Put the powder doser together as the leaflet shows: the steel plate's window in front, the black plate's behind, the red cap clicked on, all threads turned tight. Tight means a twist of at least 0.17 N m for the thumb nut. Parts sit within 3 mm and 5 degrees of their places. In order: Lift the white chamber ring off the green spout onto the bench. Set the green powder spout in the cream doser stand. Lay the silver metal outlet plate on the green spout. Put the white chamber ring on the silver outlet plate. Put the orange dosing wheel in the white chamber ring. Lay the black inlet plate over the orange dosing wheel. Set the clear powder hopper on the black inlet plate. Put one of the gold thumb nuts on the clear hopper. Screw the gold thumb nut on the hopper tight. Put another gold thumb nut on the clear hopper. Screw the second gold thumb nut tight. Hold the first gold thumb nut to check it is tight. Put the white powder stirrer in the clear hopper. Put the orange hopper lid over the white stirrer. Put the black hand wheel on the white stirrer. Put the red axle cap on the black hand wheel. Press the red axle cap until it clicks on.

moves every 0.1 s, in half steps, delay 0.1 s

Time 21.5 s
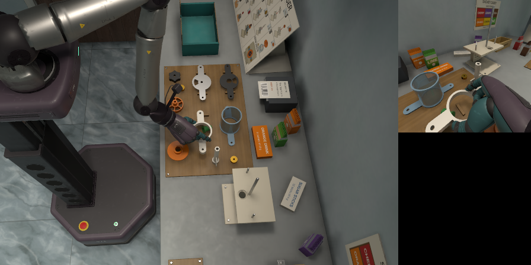C565 R508772375546582534561498421046t515508625i515593627m506545563r490542556l478542551e476654416

R467484364e536532419
R472486364e531538415
R475490362e529540407
R480494361e524542403
R484500361e520544398
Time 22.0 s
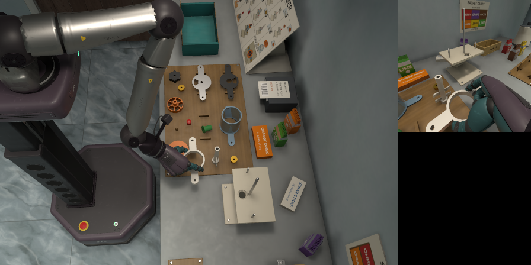C565 R502770346546582534561498421046t515508625i515593627m506545563r490542556l478542551e483661399

R489506361e513546400
R491518369e505550402
R494530383500500500500e498554409
R497550416e491558429
R499566450e486560448
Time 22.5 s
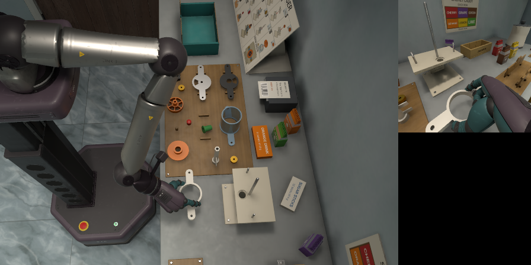C565 R500773319546582535562499421046t515508625i515593627m506545563r490542556l478542551e486671378

R500566479e486552471
R499558494e485542483
R497540499
R497526499
R497514499
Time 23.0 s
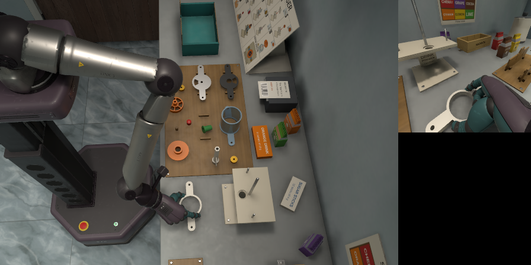C565 R500786314546582535562499421046t515508625i515593627m506545563r490542556l478542551e483681370

Rt501512499i500489501
Rt500504500i500496501
Rt499499500i500501500
Rt499497500i500503500
Rt499497500
hold
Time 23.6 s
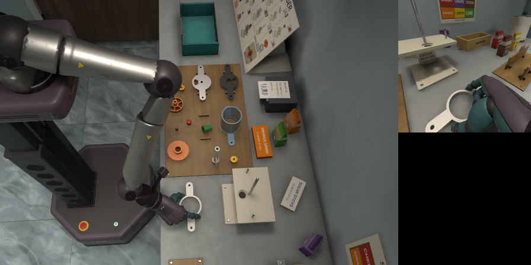C565 R500787314546582535561499421051t515505624i515597626m506545563r490542556l478542551e483683370

Rt500499500
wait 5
R499500503
hold
hold
hold
R498480504500498500500
R499462505499492503500
R501452509494480506500
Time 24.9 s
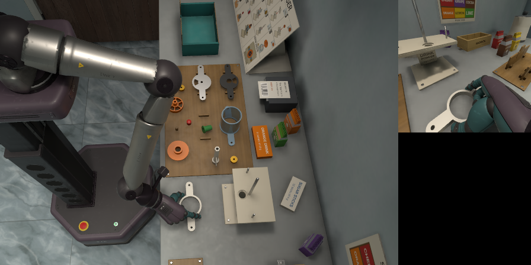C565 R500787315546582535562499421052t515504624i515597626m506545563r490542556l478542551e483682370

R502456511492468509500t500493500m500499504r500500503l500499503e505484529
R503462517488460511500i500499499m500499507r500499504
R503464521488456511500t500506500m500499511r500498510l501498509
R502468527487456510500t500511500i500492499l501498507
R502470527486456508500i500490500
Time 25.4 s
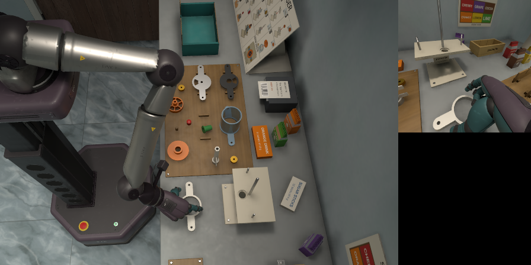C565 R500778318532587538577499437055t515500625i515595626m506543570r490541561l478540555e484679376

R502474531483456507500t500510500i500489500e494506541
R504476535483456507500t500510500i500489500e491510544
R502480538483454507500t500510500i500490500e489512548
R501482541484454505500t500508500i500489500e489510545
R502484543484454505500t500498500i500498500e488510546
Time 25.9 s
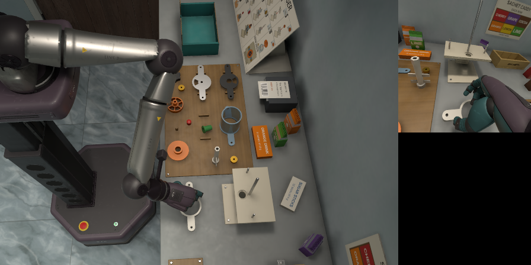C565 R500773324516592536593498462032t515516625i515581626m506543575r490540566l479539560e483679384

R502486543483456503500t500504499i500493499m500500499r500500499l500500499e486510547
R503486545483456503500t500503500i500495500m499500500r499500500l501500500e483512549
R501488546484456500500m499500500r499500500l501500500
R500490548483456498500t501500500i500499500m500500501r500500501
R501490550483456498500t501508498i501492498m500500499r500500499l500500499
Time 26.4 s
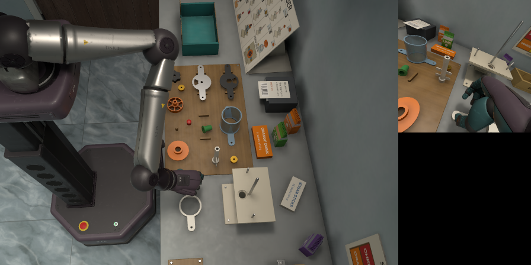C565 R501770334502597526600499499020t515522625i515571626m506543574r490540566l479539560e480682395

R501492550482456497500t500502500i500499500m501500500r501500500l499500500
R501492550484456496500l499500500e471518549
R501494550484456496500l500500501
R501494550485456495500l501500500
R501496550484454493500e483494538
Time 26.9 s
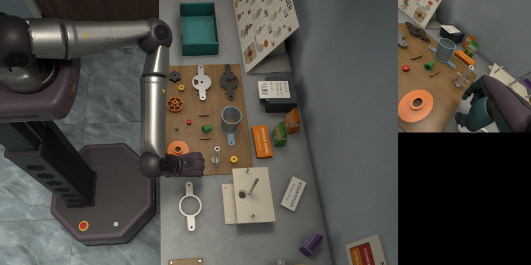C565 R501768344498599512595499531017t515525624i516569626m507543574r491540566l478539560e474684406

R501498550485454490500e487488533
R503498549485456490500
R503498549487456489500
R500498548487456489500e482492533
R500500548489456488500e487488529
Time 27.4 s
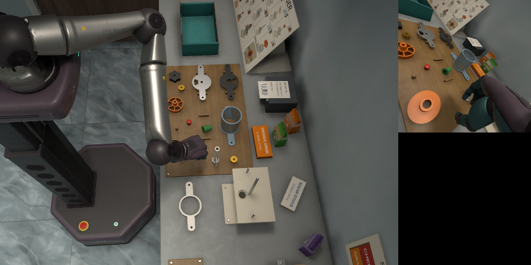C565 R502768355502600500579499561017t515525625i515569626m507543574r491540566l479539559e470684415

R502500547490456487500
R504500546490454487500e486494524
R503502545489454485500e489490520
R503502545491456484500
R502504543493456483500e488496516
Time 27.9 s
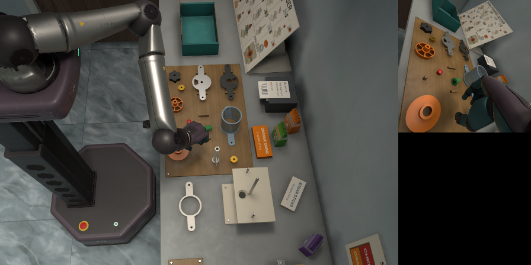C565 R503768365512599494554499584017t515525625i515569626m507543574r491540566l479539559e466682421

R503504540494456482500e495492512
R503504537495456484500e494496510
R507504535495456484500e492502507
R506506534497456483500e499496503
R506506531499454482500e503498498
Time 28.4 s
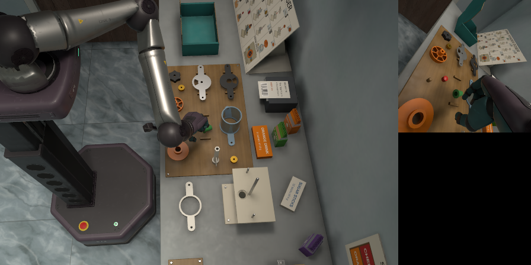C565 R505769374526596495524499597017t515525625i515569626m507543574r491540566l479539559e464681424

R507508528499456482500e502504496
R508508525499456482500e503506494
R507510524502456483500e509502488
R509510520503456482500e511506482
R509512516504456484500e515506478
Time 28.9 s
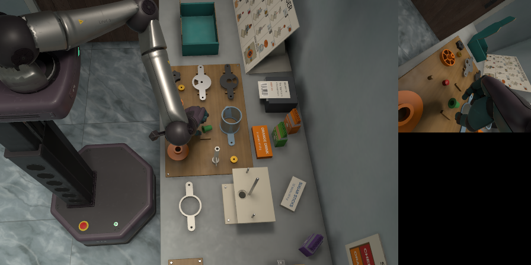C565 R507771381539592505490499600017t515525625i515569626m507543574r491540566l479539559e465681423

R510512513504458484500e517504474
R509512508505466488500e515504478
R510510506504476491500e510508481
hold
hold
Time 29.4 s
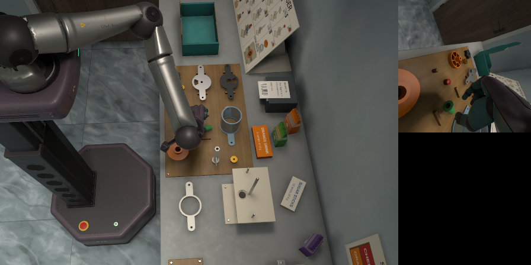C565 R510773385545587519463499593017t515525625i515569626m507543574r491540566l479539559e468683418

R500500500
hold
hold
R504512502500498500500
R509526504500496500500
R513542506e510510478
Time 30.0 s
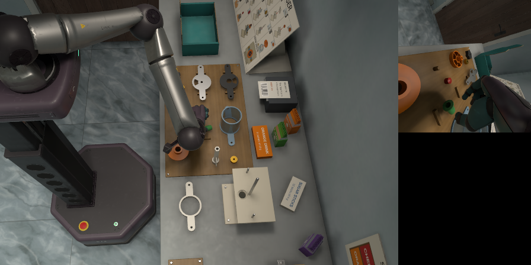C565 R511774385546587521461499592017t515525625i515569626m507543574r491540566l479539559e468683417

R515550505e518504471
R511548503e521498469
R505538501e517500474
R503522501e509500483
Re506500490
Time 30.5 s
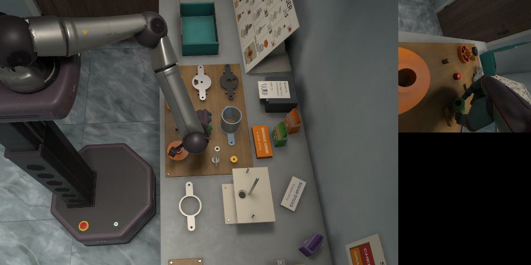C565 R514785387545587521460498591017t515525625i515569626m507543574r491540566l479539559e471685412

hold
Rt500506500i500494500
hold
Rt500506500i500494500
Rt500505500i500493500
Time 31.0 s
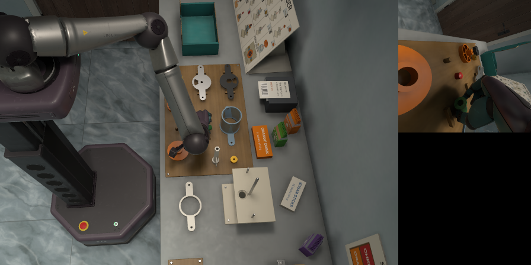C565 R514785387545587521460499591011t515528625i515566626m507543574r491540566l479539559e472684411

Rt500505500i500494500
Rt500503499i500496499
Rt500508497i501492497m499500498r499500498l500501499
Rt501513495i502488495m500500497r499500497l500500497
R499496498t501514496i502487496l501500497
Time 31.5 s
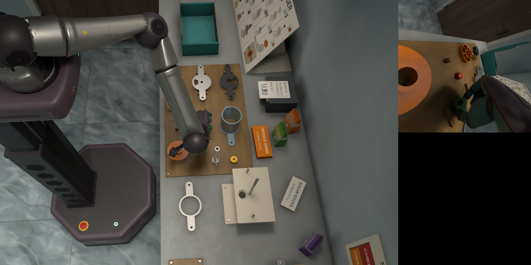C565 R514785387545587521460499591007t515531624i515562626m506543573r490540565l479539559e472684411

R498482497t501514496i502487496m500500497r500500497l501500497
R499466498m500500497r500500497l501501497
R499452498m500500497
R497450499m500500497r500500497l500500498
R496464498m500500497r500501497l500500498
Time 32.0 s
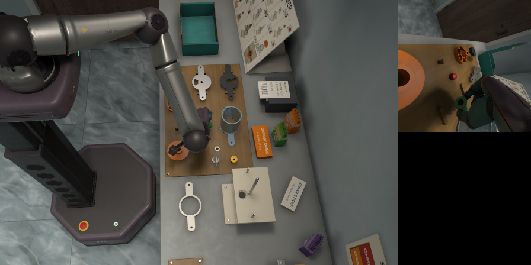C565 R514781387545587521460499591006t515532624i515562626m507544569r490540561l479540555e472681413

hold
Rm500500497r500501498l500501498
hold
Rm500500497r500501498
hold
Rm500501498r500501499l500501499
R500488496500502500500
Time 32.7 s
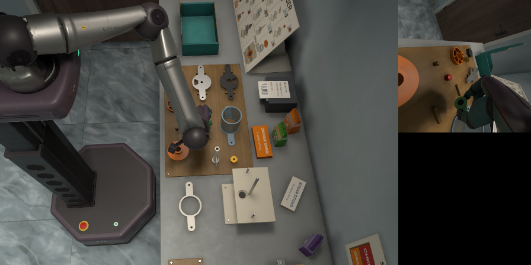C565 R514776387545587521460499591006t515532624i515562626m507544564r490542557l478541552e472679414

R500466493498510504500r499501499
R500442488498520508500e502460520
R501424481496530514500e502444524
R498422473497538518500
R498426469495542519500
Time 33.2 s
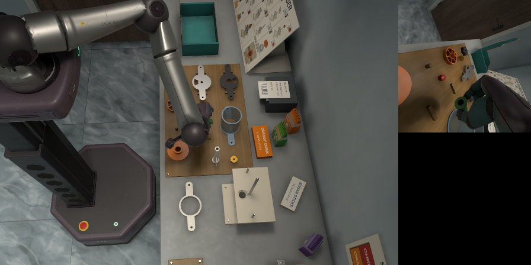C565 R514769385543589516469499595007t515532624i515562626m507545563r490543556l478542551e472673417

R499438466496544521500
R500446465498544520500
R501454462500544521500
R501460462500542521500
R500466461503542521500e510468490
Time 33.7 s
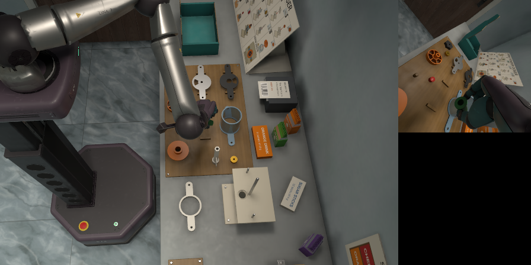C565 R514757379534594502497499600007t515532624i515562626m507545563r489543556l478542551e474660418

R503470461503542521500
R504474459505544520500
R504478459506544518500
R504482459506544518500
R506484459508544518500
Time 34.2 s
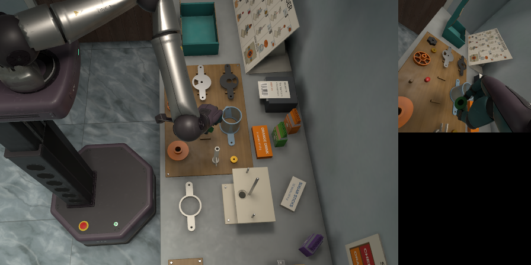C565 R514750369517599496532498595007t515532624i515562626m507545563r489543556l478542551e477653415

R508486458508542518500
R508488458510542517500e516486468
R507490457512542516500e517488465
R507492457514544515500e517492462
R510492457515544514500e516488460
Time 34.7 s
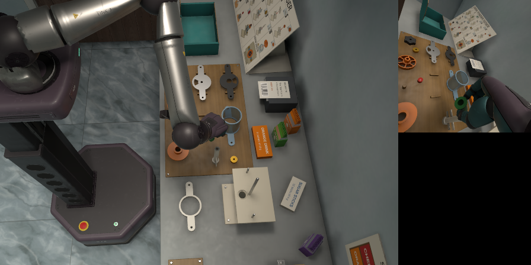C565 R515747361503600500561499579007t515532624i515562626m507545563r489543556l478542551e480649408

R510496457514544513500
R510498457516544512500
R510494457516544512500
R510498457518542511500
R511500459518542511500
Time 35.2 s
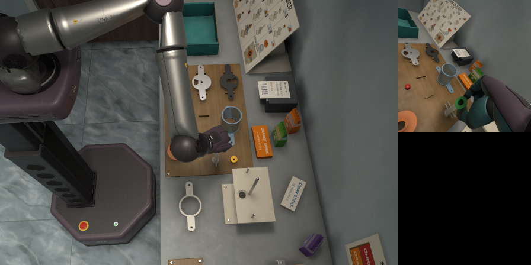C565 R517746352494599512583498555007t515532624i515562626m507545563r489543556l478542551e484647398

R513502458518542508500
R513502458518544508500e511500459
R513502458519544505500
R511504459519544505500
R514508460520544502500
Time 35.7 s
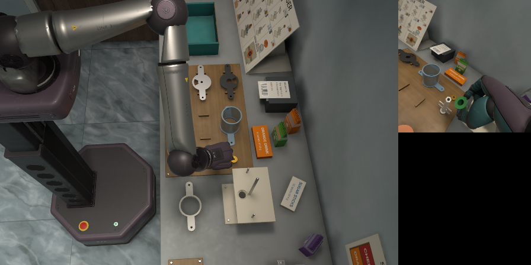C565 R520746344494596528597499526007t515532624i515562626m507545563r489543556l478542551e487646388

R514506460520544502500
R516506460521544500500
R516506460520542498500t502513496r500501500
R517508462520542498500e503502461
R516508463519544496500e502506464
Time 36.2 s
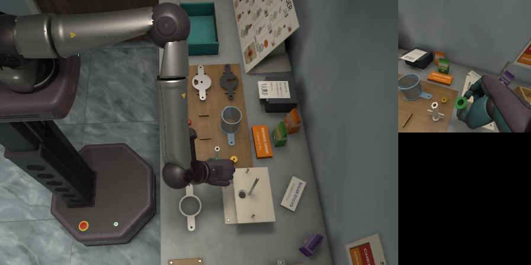C565 R524748336504590542600498493007t515532624i515562626m507545563r489543556l478542551e488645378

R517510465520544495500e501506467
R517510465519544493500e501504469
R518512467519544493500
R520512467518544492500
R521512469517544490500
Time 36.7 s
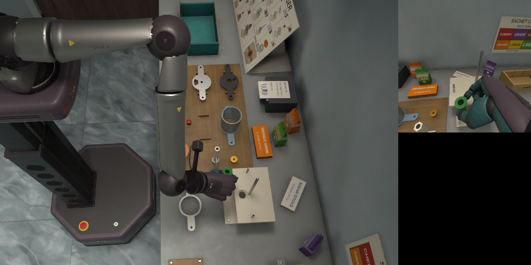C565 R529750329520584551593499465007t515532624i515562626m507545563r490543556l478542551e488646371

R521512469516544488500
R522514471516544488500
R522514471516544488500e500512484
R524516474515542486500e500516488
R523516475513542486500e500520493
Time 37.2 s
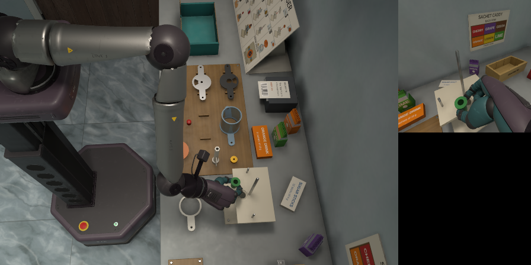C565 R535753322545573550575499434007t515532624i515562626m507545563r490543556l478542551e488647365

R520516479511538487500
R516510484507530489500
R508506491505520493500
hold
hold
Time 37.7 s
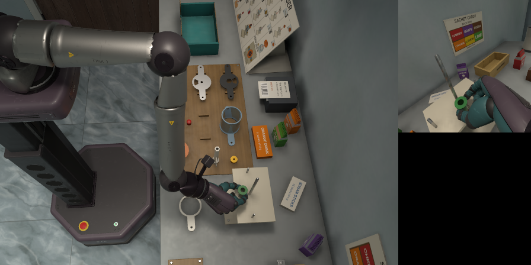C565 R540755318564565542556499417007t515532624i515562626m507545563r490543556l478542551e488650363

R500500500
hold
hold
R499502498
R501506497
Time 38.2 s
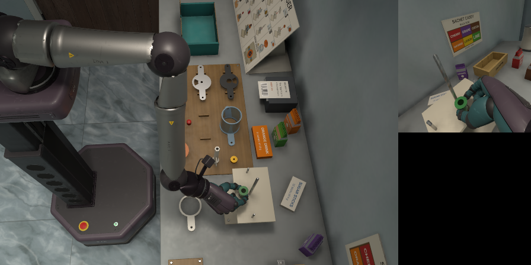C565 R541756317564564541554499416007t515532624i515562626m507545563r490543556l478542551e488650363

R501512497
R500514500
R498514501
R498512501
R497508499
